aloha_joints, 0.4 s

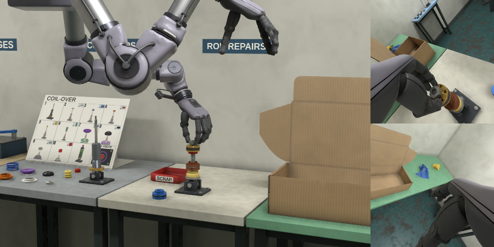R joints 23 16 126 -163 111 -170, 479 -199 1262, 0 0 -100, 100 0 0, 96, tips 15 -12 123, 26 105 124, 5 106 125, -16 106 122, -40 102 103. L joints -4 25 97 53 -68 -52, 416 335 956, 0 1 -100, -64 77 1, 25, tips 15 -26 124, 22 -67 125, 5 -67 125, -13 -66 122, -32 -67 109. Torso joints 768. Base. Camera 182 -1601 1286, 11 98 -14, 99 -11 0
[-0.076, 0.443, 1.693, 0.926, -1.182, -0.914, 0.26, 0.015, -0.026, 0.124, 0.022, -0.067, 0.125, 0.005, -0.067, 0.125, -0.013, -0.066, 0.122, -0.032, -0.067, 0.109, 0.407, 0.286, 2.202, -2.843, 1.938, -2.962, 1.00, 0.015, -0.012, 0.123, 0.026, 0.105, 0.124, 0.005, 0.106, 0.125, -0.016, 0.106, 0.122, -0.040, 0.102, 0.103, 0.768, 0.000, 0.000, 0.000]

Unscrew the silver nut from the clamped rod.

[-0.038, 0.459, 1.655, 1.002, -1.248, -1.033, 0.24, 0.015, -0.027, 0.125, 0.022, -0.068, 0.125, 0.005, -0.061, 0.125, -0.013, -0.061, 0.122, -0.031, -0.063, 0.109, 0.407, 0.286, 2.203, -2.843, 1.939, -2.962, 1.00, 0.015, -0.012, 0.123, 0.026, 0.105, 0.124, 0.005, 0.106, 0.125, -0.016, 0.106, 0.122, -0.040, 0.102, 0.103, 0.768, 0.000, 0.000, 0.000]
